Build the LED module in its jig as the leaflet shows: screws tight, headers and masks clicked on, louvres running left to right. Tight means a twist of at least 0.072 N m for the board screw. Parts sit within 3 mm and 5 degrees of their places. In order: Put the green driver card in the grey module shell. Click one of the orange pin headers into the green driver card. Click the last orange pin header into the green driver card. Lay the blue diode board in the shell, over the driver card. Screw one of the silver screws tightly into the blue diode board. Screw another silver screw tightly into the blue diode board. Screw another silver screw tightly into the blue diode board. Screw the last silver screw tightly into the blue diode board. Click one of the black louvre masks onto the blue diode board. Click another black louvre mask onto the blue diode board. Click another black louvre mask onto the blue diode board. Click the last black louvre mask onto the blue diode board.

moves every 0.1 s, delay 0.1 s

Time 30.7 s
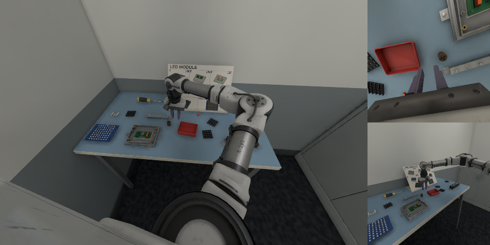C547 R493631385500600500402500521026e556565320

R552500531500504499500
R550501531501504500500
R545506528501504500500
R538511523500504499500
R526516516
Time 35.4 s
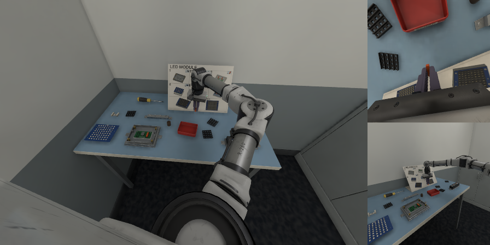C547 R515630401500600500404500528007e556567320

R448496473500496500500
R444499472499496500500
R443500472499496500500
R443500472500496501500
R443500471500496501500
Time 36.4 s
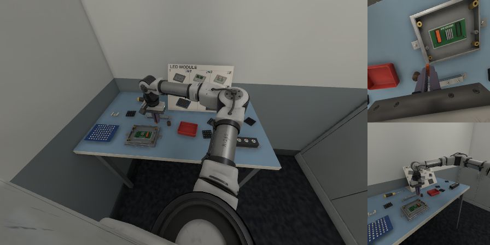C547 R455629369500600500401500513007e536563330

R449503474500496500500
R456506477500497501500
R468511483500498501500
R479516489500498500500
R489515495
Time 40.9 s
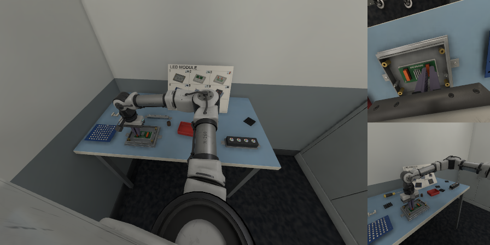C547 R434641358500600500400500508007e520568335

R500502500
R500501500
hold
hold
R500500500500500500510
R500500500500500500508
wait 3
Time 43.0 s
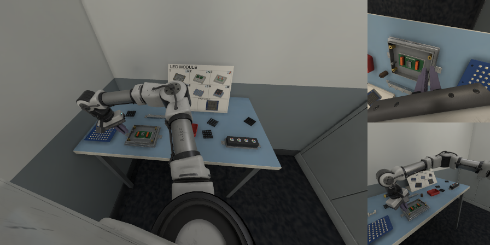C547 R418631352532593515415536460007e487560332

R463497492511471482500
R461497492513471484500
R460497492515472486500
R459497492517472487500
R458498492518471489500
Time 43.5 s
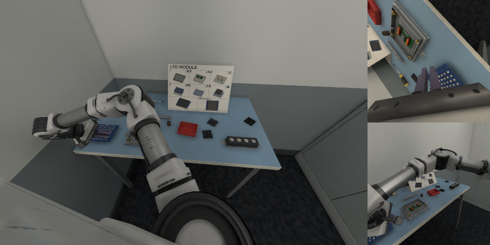C547 R397630348538573557459569440007e460558321

R459502492518471491500
R462507493518473493500
R471515495516477495500
R481520497513482497500
R491517499508488499500
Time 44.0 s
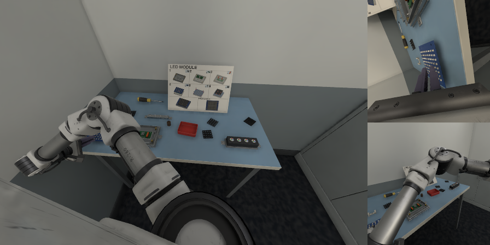C547 R380635344512547587494588454007e447561312

R497511500503494500500
R500506501501498500500
hold
hold
hold
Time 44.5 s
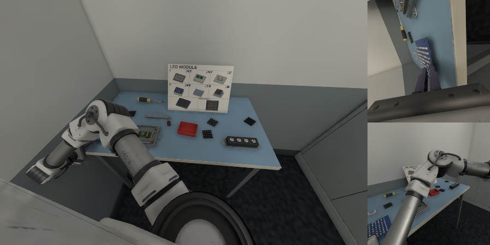C547 R379638345508544590497590456007e447562312

R500502501
R501506502
R501510503
R501510504500499500500
R500508506
R501506508
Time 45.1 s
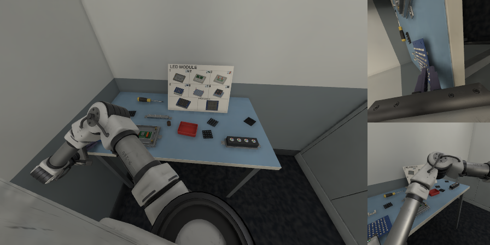C547 R379642346507544590497590456007e447565312

R501504506
R501502504
R501502504
R501502504500500500500
R501502503500500500497
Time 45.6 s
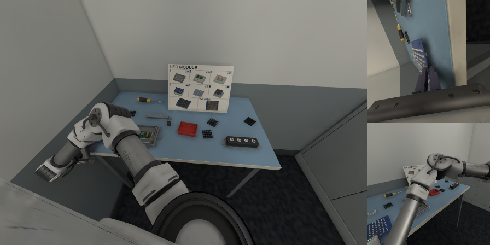C547 R379643348506544590497590456007e447565313

R501502503
hold
hold
hold
hold
hold
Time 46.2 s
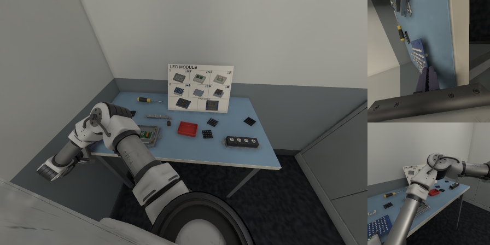C547 R379643349506544590497590456004e447565313

R500501499499500500506
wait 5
R500495501
R500488502
R500479505
R500473506500500500506
R501470505500500500506
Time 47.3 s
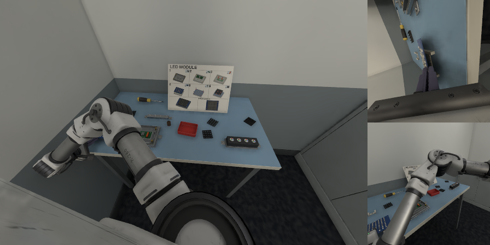C547 R380635351506544590497590456002e450560313

R501467502500500500506e510483503
R502464501499500500500e515486507
R506463501497501500500e519486509
R516468500496501500506
R527476500496500500500
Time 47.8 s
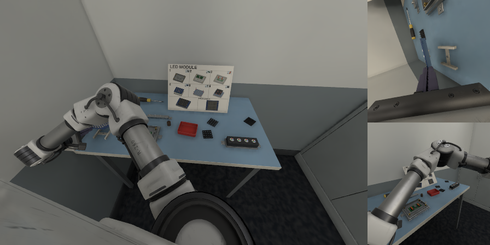C547 R383617351507548587497588452001e459550317

R542486500496500501500e542485518
R554494500495500501500e552491522
R560500500494500500500e558494521
R562501500494500500500e562499518
R562502500494501500500e563497513
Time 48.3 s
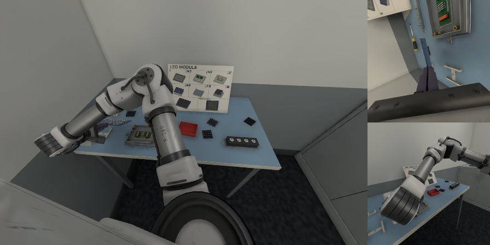C547 R411613351505556582497583444001e487545327

R561502500494501500500e563501509
R554502499495501500500e560506507
R546503500496500500500e550505501
R535503500497500500500e537500497
R525504500498501500500
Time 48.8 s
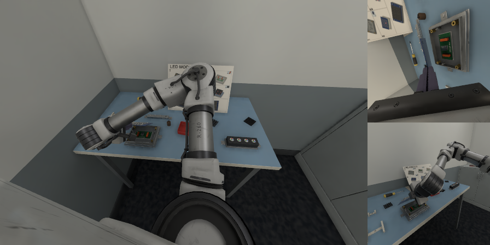C547 R437614351505563577496577437001e515545329

R513506500
R504508500
R501506500
hold
R500500500
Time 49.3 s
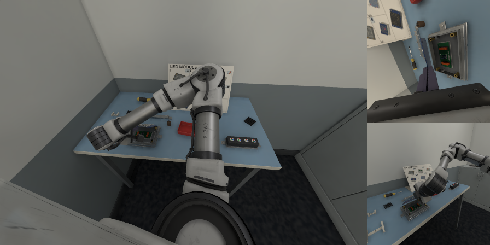C547 R441617351506564576496577436001e518546329

hold
hold
R501503500
R501505499500499500500
R501506499
R500506500
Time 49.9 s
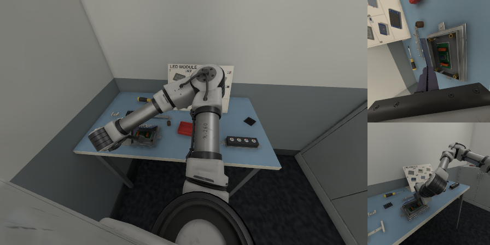C547 R441619350505564576496577436001e518547329

R500506499
R500507496
R500510493
R499513492
R499516491
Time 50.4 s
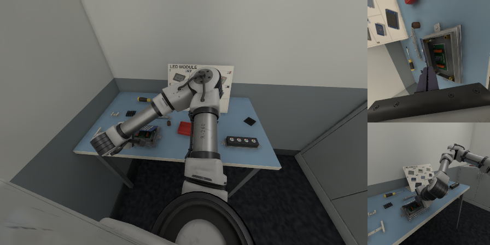C547 R441623348505564577496577436002e516549331

R499519490499500500507
R499520491
R499519493e493515505
R499515495
R500512497499500500507
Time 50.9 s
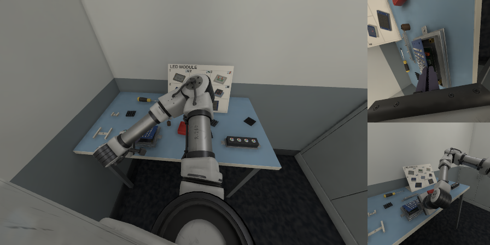C547 R441633344505564577496577436003e511556333

hold
R500502499
hold
hold
R499501501
R498501501
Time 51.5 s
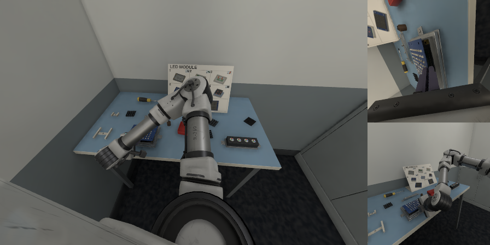C547 R441635343505565576496576436003e511557333

R498502500
R499504500
R500505500
R500505499
R500504499
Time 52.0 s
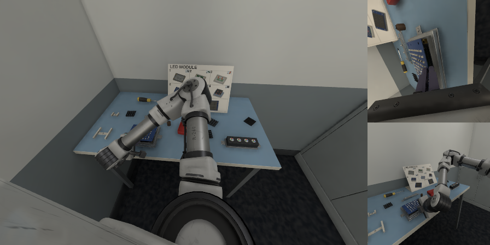C547 R440636344505564576496576436004e510558334

R500504500
R500503500
hold
hold
hold
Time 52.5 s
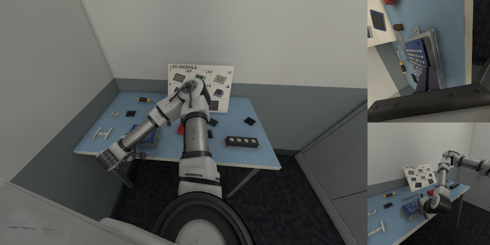C547 R440638343505565576496576436004e509559334

R500501500500500500514
hold
hold
hold
hold
hold
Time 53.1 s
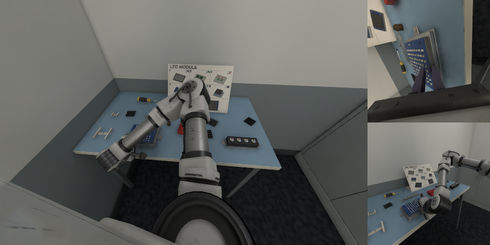C547 R440638343505564576496576436018e509559334

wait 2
R500495496
R500490493
R499484492
R499482494
R500484497e504493498
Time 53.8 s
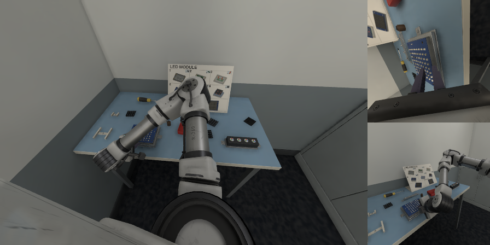C547 R440633341505564576496576436018e509555333

R500489499
R500495500
R500498500
hold
hold
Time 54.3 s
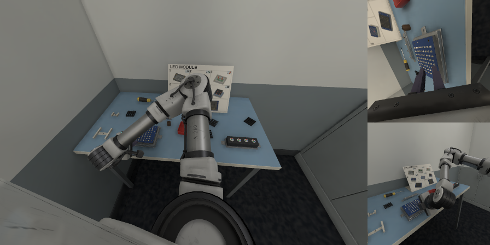C547 R440629340505564576496576436018e510554333

B501501500
B508505500
B521512500
B535520500
B541524500
B539523500
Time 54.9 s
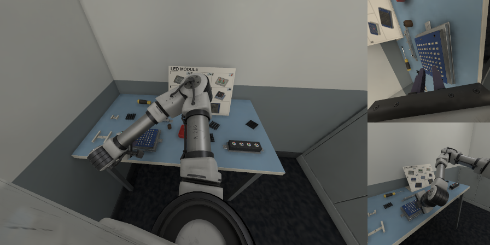C547 R440629340505564576496577436018e510554335

B529517500
B514508500
hold
hold
hold
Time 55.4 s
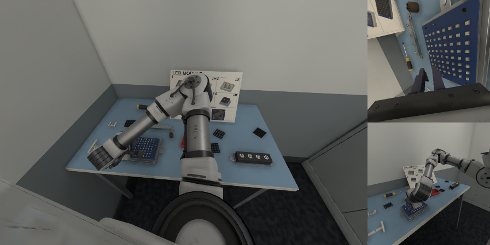C547 R440629340505564576496576436018e510554333

hold
hold
hold
R505500503498507500500
R511501507495516501500
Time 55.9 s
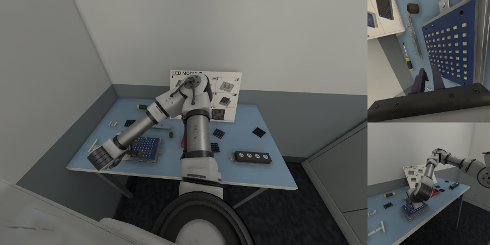C547 R440629340506565576495576436018e510554333

R516501510493526502500e500505502
R520501511492533503500e497498500
R520502511491536504500e498495499
R519502510491536506500e500493498
R518501510492537507500e505498499
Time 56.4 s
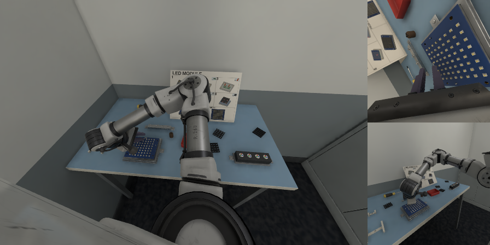C547 R450630346539576553456566439018e510554333

R517501510494537508500e510505501
R516502510495536509500e511499499
R516502510496536509500e513497498
R515501510497536509500
R514502511498536510500
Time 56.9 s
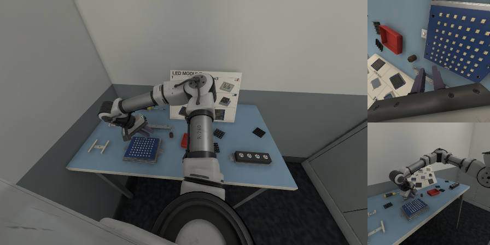C547 R458630351549586513416550478018e517555332

R513502512500536511500
R512501512501536510500
R512501513503536510500
R512501514504536509500
R512501514505536509500
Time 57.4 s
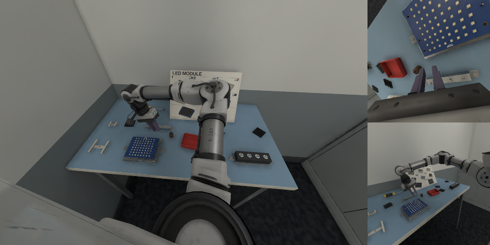C547 R465631358530594486414533540018e530559331

R512501515507536508500
R512501516508536507500e527505491
R512502516508536506500e526507491
R512504517509537505500e524503490
R512504517510536503500e519496490
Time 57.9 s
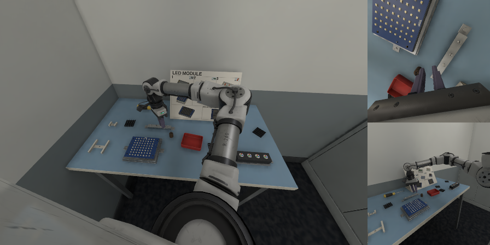C547 R471632367506599487456515589018e544561326

R512507516510534502500
R510511513508530501500
R506512507505520500500
R502509503503509500500
R500505500
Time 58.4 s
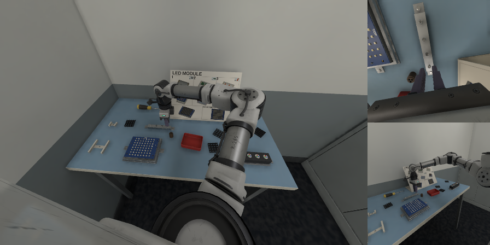C547 R476636373500600499505501600018e549560323

hold
R500501500500500500500
hold
hold
R500502500
R499504500500501500500
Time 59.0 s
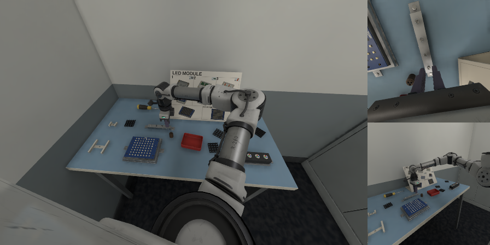C547 R476637373500600500507500600018e549561324

R499506500
R500506500
R500506500
R500505500
R500505500
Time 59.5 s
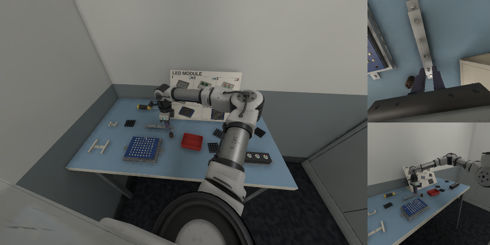C547 R475641373500600500507500600018e549562324

R500505500
R500505500
R500504500
R500500500
hold
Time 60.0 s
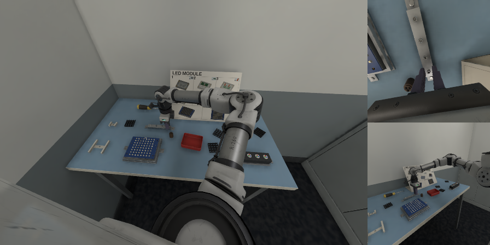C547 R475642373500600500507500600018e549563324

hold
hold
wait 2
R500497500
R500495500500500500489
R500496500
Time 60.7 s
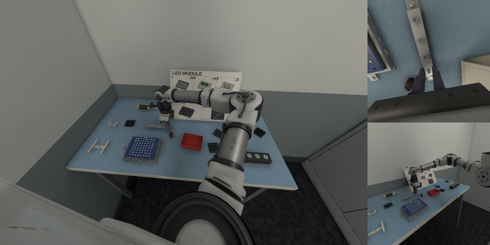C547 R475641373500600500507500600018e549562324

hold
hold
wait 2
R500496500500500500497
R500492499
R499486496
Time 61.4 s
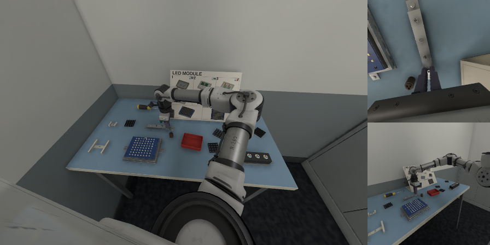C547 R475640373500600500507500600008e549561324

R496483491
R492484481
R487487470
R484492462
R483497459
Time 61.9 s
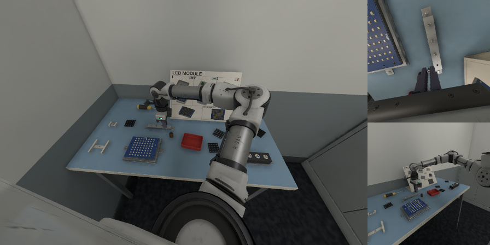C547 R471632363500600500507500600008e550555321

R484500463500500500500
R487501469
R490503477
R494504485500500500500
R497506493
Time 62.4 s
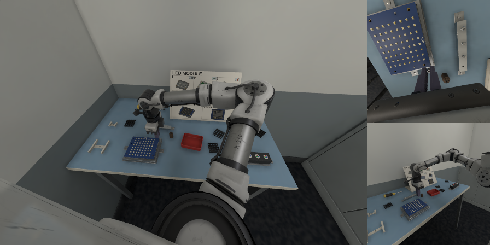C547 R465633346500600500507500600008e549553321

R499507498
hold
hold
R500500500
hold
hold
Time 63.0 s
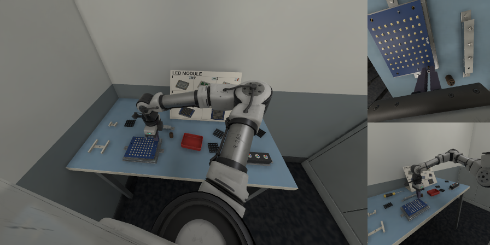C547 R464635345500600500507500600008e549554322

hold
R499501499
R499502499
R500504500
R500505500
R500505500
R500500500
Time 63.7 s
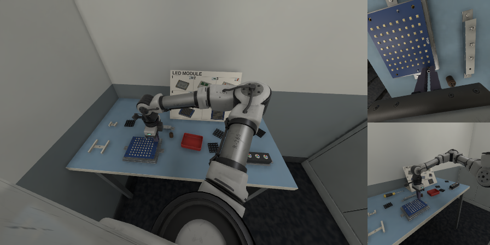C547 R464636345500600500507500600008e548554322

hold
hold
hold
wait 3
R500499500
hold
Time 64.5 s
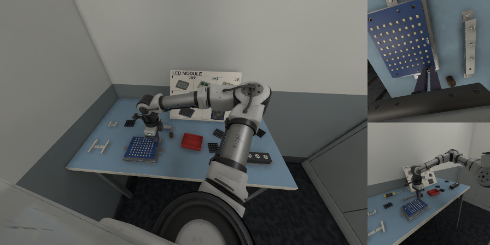C547 R464636345500600500507500600008e549554322

hold
R500501500
R500504500
R500506500
R500500500
hold
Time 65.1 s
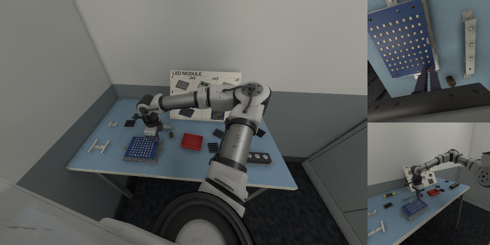C547 R464636345500600501507499600008e548554322

hold
hold
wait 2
R500499500
R500497500
hold
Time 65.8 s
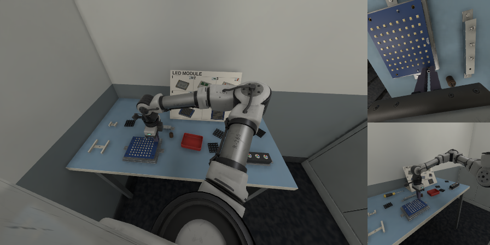C547 R464636345500600500507500600008e549554322

hold
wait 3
R500500501
R500502501
R500504500
R500505500
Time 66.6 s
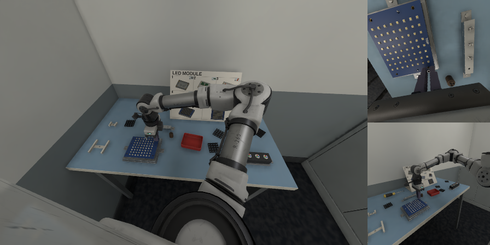C547 R464636345500600500507500600008e549554322

R500505500
R500505500
R500504500
hold
hold
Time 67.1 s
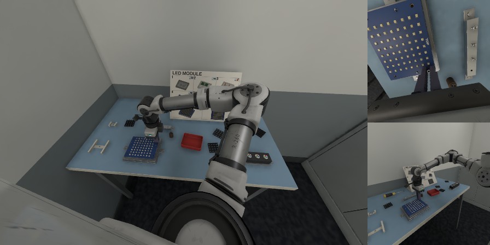C547 R464638345500600500507500600008e548555322

R500500500
hold
hold
R500501500
hold
R500502500
hold
R500500500
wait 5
R500500499500508505500
R500500499500519509500
R500500500498534508500
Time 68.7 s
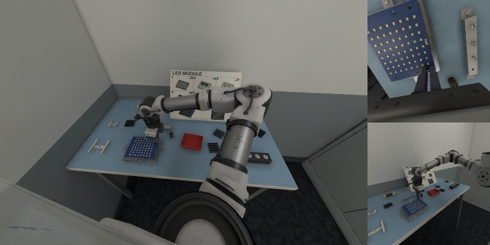C547 R464638345494600501520501598008e552556321

R500500500496547505500
R500500500495553503500
R500500500494554502500
R500500500494554501500
R500500499494554500500
